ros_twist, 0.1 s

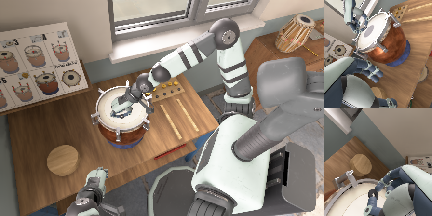R 486 -13 315, 0 0 -100, 75 66 -1, 7, tips 15 25 91, 15 51 92, 5 37 54, -8 36 48. L 397 243 322, -3 -1 -100, -51 86 0, 43, tips 13 -12 105, 20 -67 105, 5 -67 105, -8 -34 55. Base. Camera 246 316 1012, 13 -54 -83, -90 -42 13

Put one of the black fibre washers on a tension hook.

right_twist: {linear: {x: -0.023, y: 0.143, z: -0.029}, angular: {x: -0.03, y: -0.06, z: 0.14}}
right_gripper: {position: 0.000}
right_thumb: {thumb_x: 0.000, thumb_y: 0.000, thumb_z: 0.000}
right_index: {index_x: 0.000, index_y: 0.000, index_z: 0.000}
right_middle: {middle_x: 0.000, middle_y: 0.000, middle_z: 0.000}
right_ring: {ring_x: 0.000, ring_y: 0.000, ring_z: 0.000}
left_twist: {linear: {x: 0.000, y: 0.000, z: 0.000}, angular: {x: 0.00, y: 0.00, z: 0.00}}
left_gripper: {position: 0.043}
left_thumb: {thumb_x: 0.000, thumb_y: 0.000, thumb_z: 0.000}
left_index: {index_x: 0.000, index_y: 0.000, index_z: 0.000}
left_middle: {middle_x: 0.000, middle_y: 0.000, middle_z: 0.000}
left_ring: {ring_x: 0.000, ring_y: 0.000, ring_z: 0.000}
cmd_vel: {linear: {x: 0.000, y: 0.000}, angular: {z: 0.00}}
